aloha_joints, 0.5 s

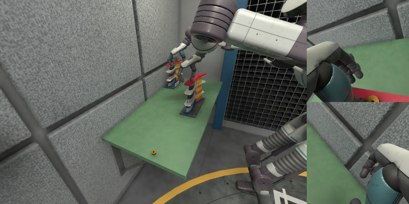R joints 104 65 -65 115 69 -76 38, 713 -297 1124, 0 0 -100, 99 17 0, 31, tips 24 22 136, 24 94 138, 9 54 93. L joints 137 12 -106 114 73 -91 123, 615 -124 1072, 0 0 -100, -93 -36 0, 43, tips 20 -26 153, 34 -89 154, 9 -89 154. Torso joints 454. Base. Camera 546 825 1422, 29 -82 -49, -95 -29 -8
[2.391, 0.209, -1.844, 1.990, 1.274, -1.595, 2.147, 0.36, 0.020, -0.026, 0.153, 0.034, -0.089, 0.154, 0.009, -0.089, 0.154, 1.821, 1.142, -1.128, 2.002, 1.209, -1.335, 0.669, 0.26, 0.024, 0.022, 0.136, 0.024, 0.094, 0.138, 0.009, 0.054, 0.093, 0.454, 0.000, 0.000, 0.000]

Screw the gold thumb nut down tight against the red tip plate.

[2.378, 0.170, -1.842, 1.897, 1.269, -1.581, 2.098, 0.35, 0.021, -0.027, 0.154, 0.034, -0.089, 0.154, 0.010, -0.089, 0.154, 1.822, 1.141, -1.128, 2.002, 1.210, -1.336, 0.668, 0.26, 0.024, 0.022, 0.136, 0.024, 0.094, 0.138, 0.009, 0.054, 0.093, 0.454, 0.000, 0.000, 0.000]
